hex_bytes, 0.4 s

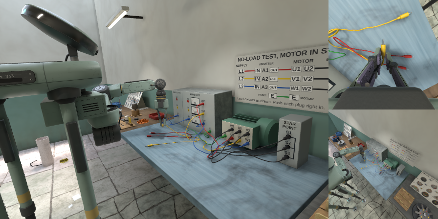R -37 332 1057, -2 99 -16, -99 0 11, 11. Base. Camera 437, -2 23 97, 100 8 0

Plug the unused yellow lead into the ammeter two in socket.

7136F170D8F07F425EFFB800800800
